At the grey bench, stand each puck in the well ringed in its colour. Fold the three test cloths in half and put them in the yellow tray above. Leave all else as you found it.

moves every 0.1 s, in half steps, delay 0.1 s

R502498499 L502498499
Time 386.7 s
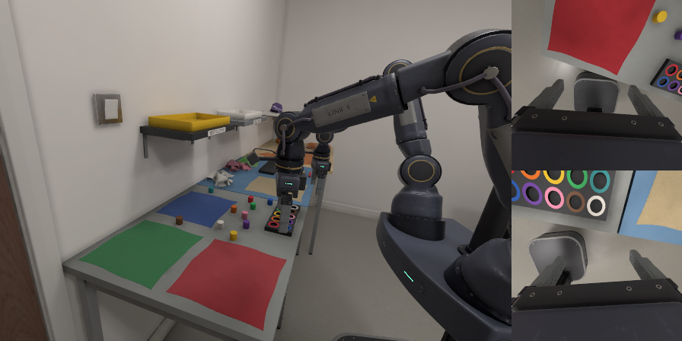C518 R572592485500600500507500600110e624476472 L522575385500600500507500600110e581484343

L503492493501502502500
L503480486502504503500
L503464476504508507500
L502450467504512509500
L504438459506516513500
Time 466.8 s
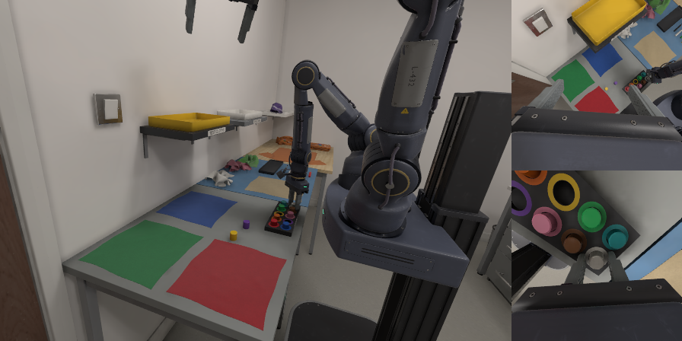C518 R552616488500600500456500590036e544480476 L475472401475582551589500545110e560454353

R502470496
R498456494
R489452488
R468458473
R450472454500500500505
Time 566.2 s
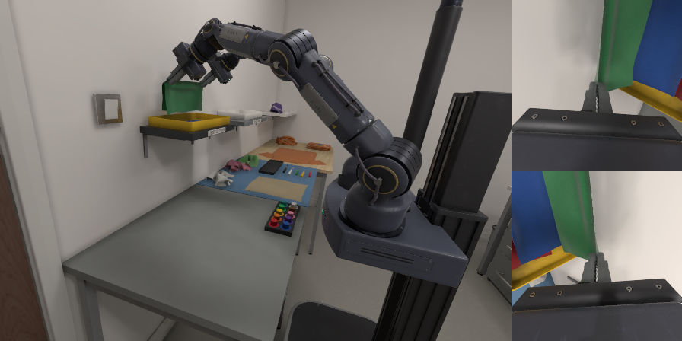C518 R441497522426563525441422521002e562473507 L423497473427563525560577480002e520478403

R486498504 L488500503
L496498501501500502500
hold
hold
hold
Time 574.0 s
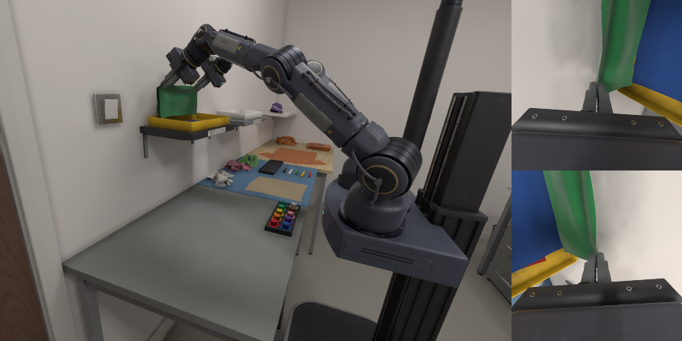C518 R435501524428565524439424521002e555478505 L418501474428565524561576479002e517485409

hold
R502502499 L502502496
R500506500 L501504497
R497510499503500501500 L499508498503500501500
R497512499 L499512498
R505512497501500497500 L507514496501500497500
R516514495498500494500 L514514493498500494500
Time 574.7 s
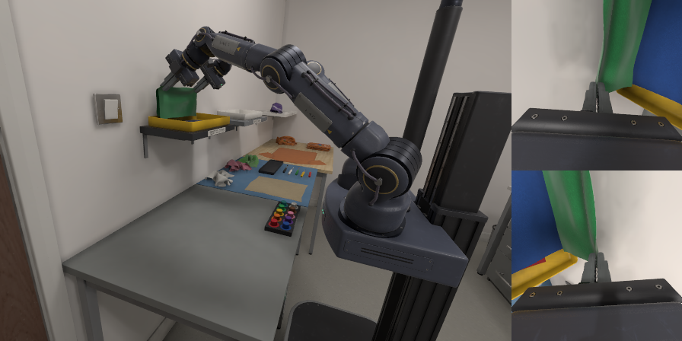C518 R434503524428564525439423520002e555479505 L418503474428564525561577480002e517484408

R522512493497500492500 L522510493497500492500
R525510491496500491500 L525510491496500491500
R527510490496500491500 L527512490496500491500
R525512491496500491500 L527514490496500491500
R523514492498500489500 L525514491496500491500
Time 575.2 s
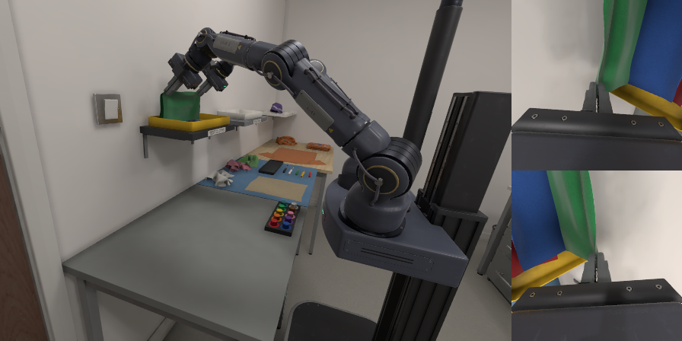C518 R439507522432570523434428522002e557477506 L422507473432570523566572478002e518482406

R523518492498500489500e500506507 L523516492498500489500
R521520491496500491500e501506509 L521518491498500489500
R520520494496500491500 L521520491496500491500e493504490
R519516492497500492500 L519518492497500492500
R517514493497500492500 L516516492497500492500
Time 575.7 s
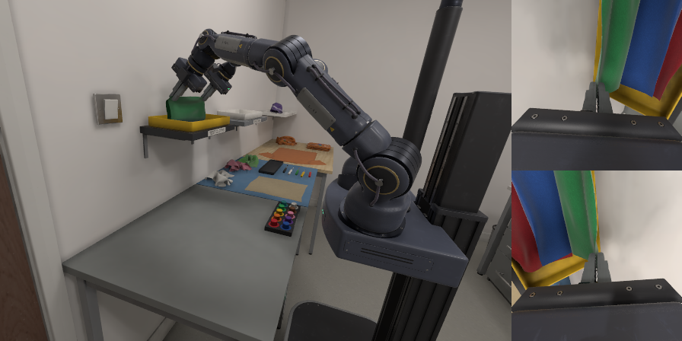C518 R444511521439576521428435524002e559477508 L427511471438576521572565476002e518480403

R516512495498500494500 L514512493498500494500
R511510495498500494500 L514510496498500494500
R509506496 L509506496
R507502496 L508504497
hold
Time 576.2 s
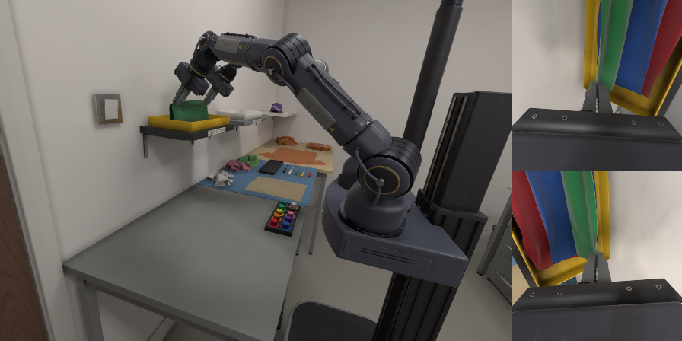C518 R447515520443580520425439525002e559476508 L430515470443579520575561475002e517480402

R503500498
hold
hold
hold
R505500497499500498500 L505502497499500498500
R509504496498500497500 L511506495498500497500
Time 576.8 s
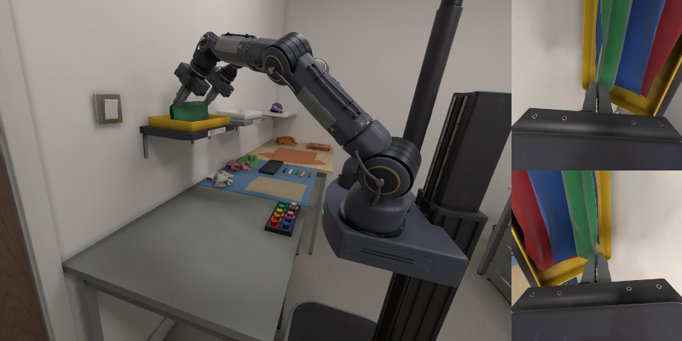C518 R447515520443580520425439525002e560476508 L431515470443580520575561475002e518480401

R516508495498500494500 L514510493498500494500
R519512492498500494500 L519512492498500494500
R522514490498500494500 L522516490497500492500
R525518491497500492500 L528520488496500491500
R528520491495500489500 L530522487496500491500
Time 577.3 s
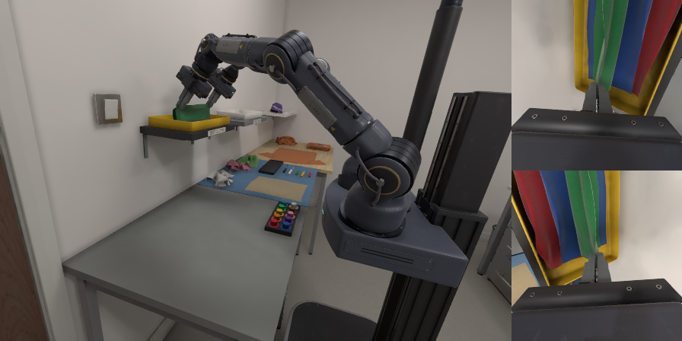C518 R451518518446582518422443526002e561475509 L434518469446582518578557474002e518479400

R529522490497500488500 L530524487495500489500
R530522487497500488500 L528522488496500491500
R530522487496500491500 L529522490498500489500
R528520491497500492500 L527520490497500492500
R526518492497500492500 L523520492497502492500
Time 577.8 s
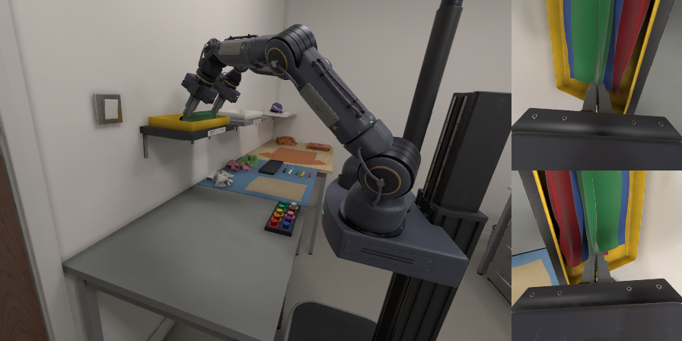C518 R458524516454588515417452528002e563474510 L441524466454587515583549472002e519477397

R519514492498500494500 L519516492498500494500
R514510493499500496500 L514510493499500496500
R511506495499500496500 L513508494498500497500
R509502496 L509504496
hold
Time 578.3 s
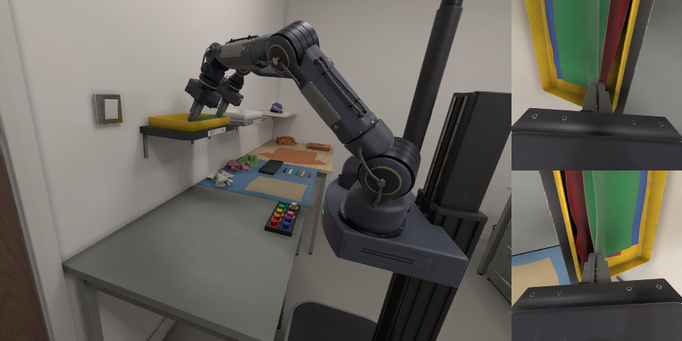C518 R462528515459590514415456529002e565473510 L445528465458590514585544471002e519476395

L503500498
hold
hold
R502500499500500500512 L502498499500500500512
hold
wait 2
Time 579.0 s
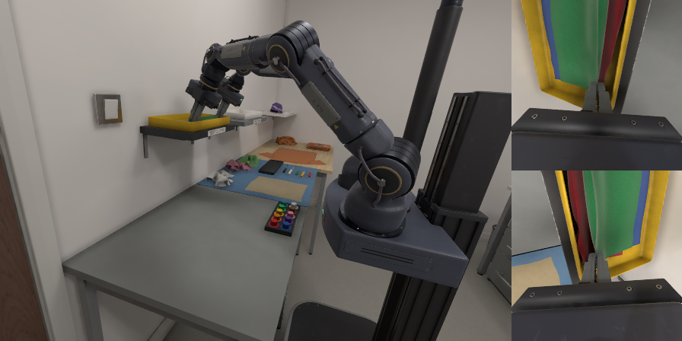C518 R462528515459590514415457529002e565473510 L446529465459590514585544471005e519476395

hold
hold
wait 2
R505492497 L505492497
R507484496 L509484496
R511474495499500503500 L511476495503500501500
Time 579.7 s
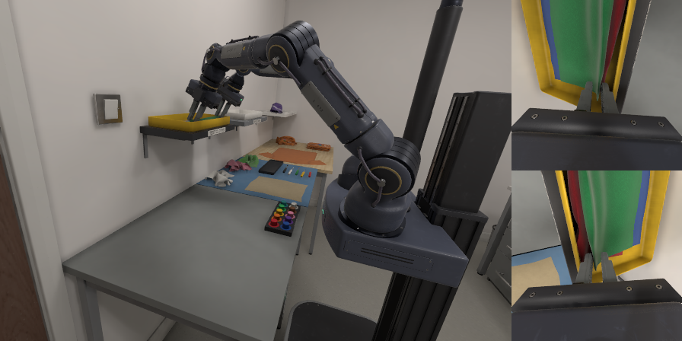C518 R462528515459590514415457529014e565473510 L446528465459590514585544471014e519475395

R513470494 L514472496
R517464493 L517464493
R521460491500500500524 L520458494500500500524
R525456491 L522454490
R525458491500500500540 L522456490500500500540
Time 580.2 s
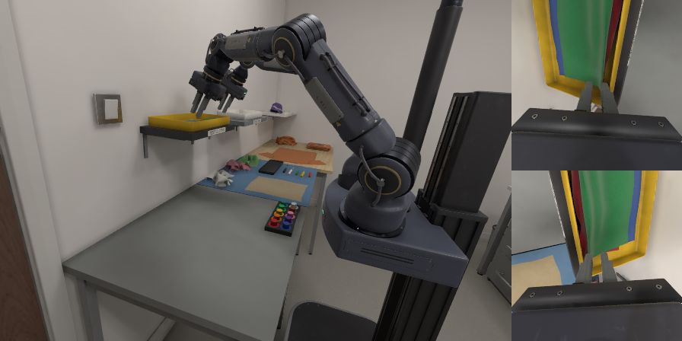C518 R466520513458590514415456529014e569470510 L449521464458590515585544471014e522472393

R523462492500500500540 L522460490500500500540
R522466493500500500540 L521462491500500500540
R519470492500500500538 L517470493500500500540
R514476493500500500540 L514474496500500500540
R511484495500500500533 L509482496500500500540
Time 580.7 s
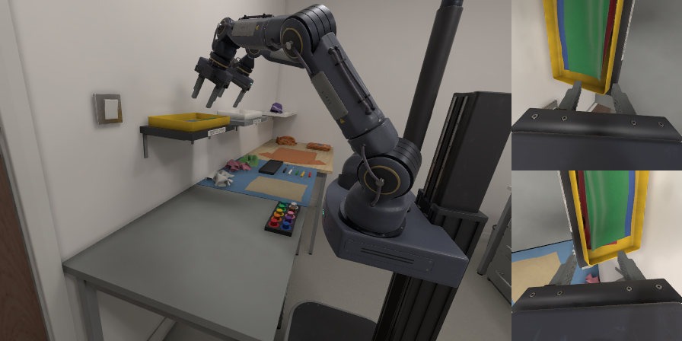C518 R471511512458590514415456529077e574466508 L454511462458590515585544471054e526468391

R508488497 L507488496500500500540
L505494497500500500540
L503498498500500500528
hold
hold
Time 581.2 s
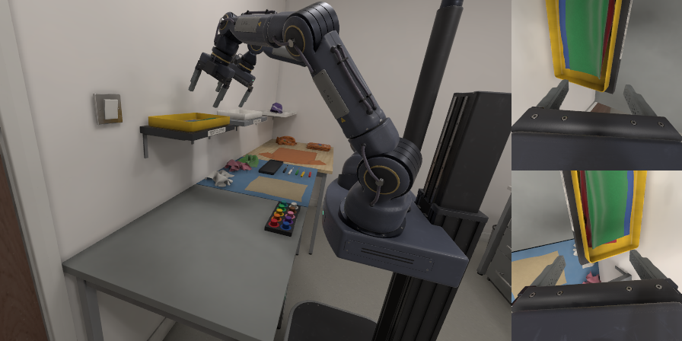C518 R473508511458590514415456529110e575465508 L456508461459590515585544471094e527468391

R503498498
hold
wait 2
R513500501 L507498486
R525500505501500497500 L513500470499500498500
R540500510 L521498452
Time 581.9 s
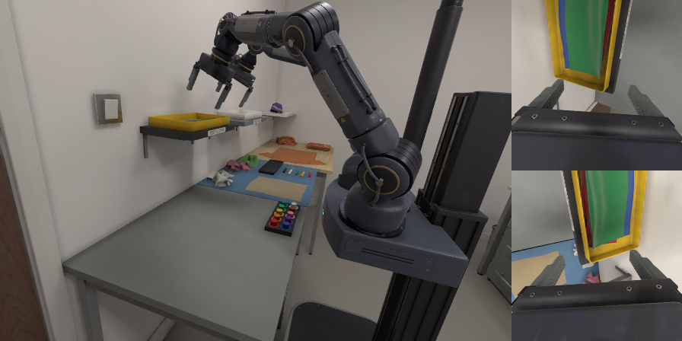C518 R473508511458590514415456529110e576465508 L456508461459590515585544471110e527467390

R549500513501500497500 L526500442499500496500
R564502520499500496500 L532502429499500496500
R572502522498500494500 L536502416498500494500
R578502523498500494500 L540502409
R579502522498500494500 L542502405498500494500
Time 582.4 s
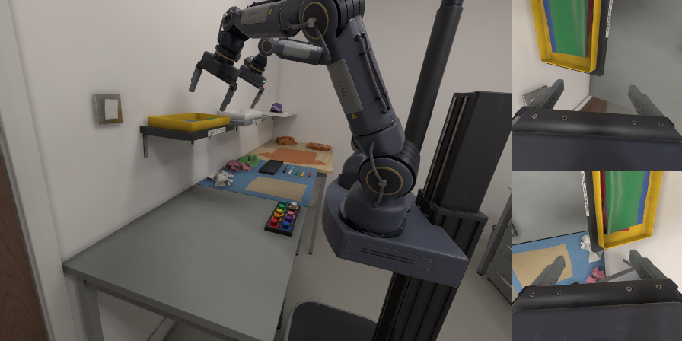C518 R486509516461591514414459529110e588461509 L462509445461591514586541471110e534461375

R580502524498500494500 L542504405498500494500
R578502523498500494500 L539504410497500495500
R573502524498500494500 L537504415497500495500
R566502521 L533502423498500494500
R556502516498500497500 L527500436
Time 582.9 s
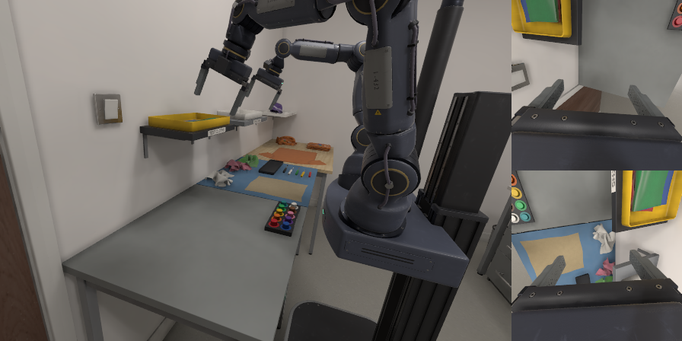C518 R506510522465593512412463530110e605457507 L472510421465593512588537470110e548456359

R544502512498500497500 L522500450498498497500
R533502510 L516500463
R522500507501500497500 L512500475499500498500
R511498502 L507500486
R504498499
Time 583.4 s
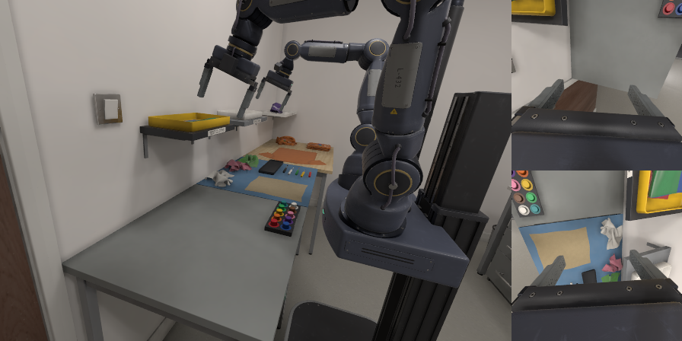C518 R516511525467594511411466530110e613455504 L477511410467594511589535470110e557455353

hold
hold
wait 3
L501498502
hold
hold
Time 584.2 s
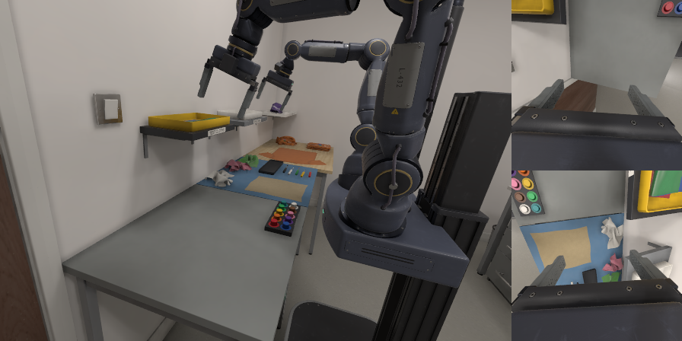C518 R517511525468594511411466530110e613455504 L477511409468594511589534470110e557455353

hold
hold
hold
hold
hold
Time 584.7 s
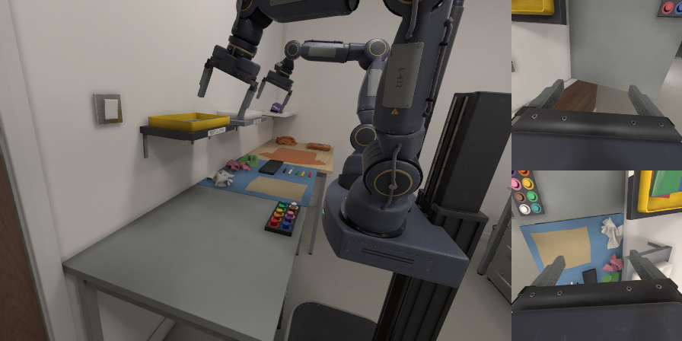C518 R517511525468594511411466530110e613455504 L477511409468594511589534470110e557455353

hold
hold
hold
hold
hold
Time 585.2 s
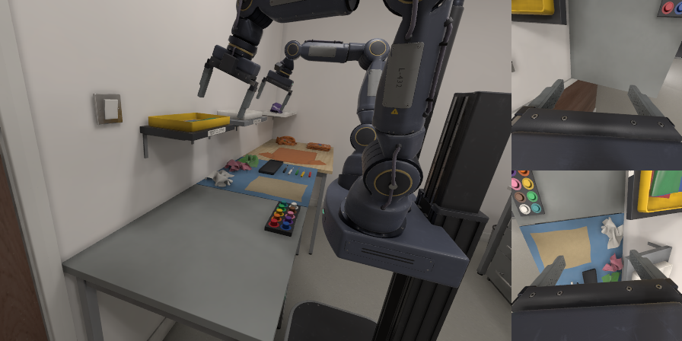C518 R517511525468594511411466530110e613455504 L477511409468594511589534470110e557455353

done
